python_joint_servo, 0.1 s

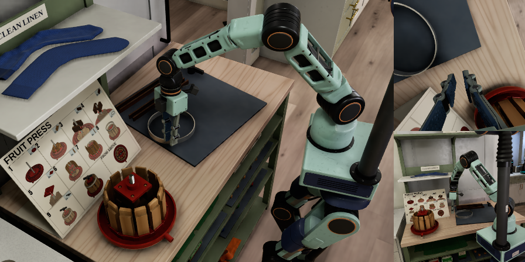R joints -35 34 -34 98 30 55 -69, 534 120 108, 1 10 -99, -85 52 4, 19. Torso joints 387. Base. Camera 155 1094 1108, 21 -70 -68, -96 -28 0
arm.servo_j([-0.613, 0.601, -0.585, 1.703, 0.518, 0.959, -1.212])
arm.gripper.move(0.019)
torso.move(0.387)
base.move(0.000, 0.000, 0.000)

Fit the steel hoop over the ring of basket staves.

arm.servo_j([-0.595, 0.638, -0.632, 1.756, 0.521, 0.907, -1.204])
